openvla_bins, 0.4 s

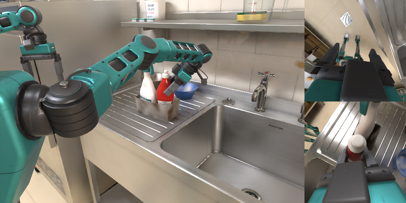R 69 -54 939, -60 63 50, 11 -55 83, 49. L -379 -81 766, 5 91 40, 100 -6 1, 94. Camera 755, -4 -91 -40

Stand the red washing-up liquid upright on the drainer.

128 110 120 129 123 127 107 128 128 128 128 128 128 255
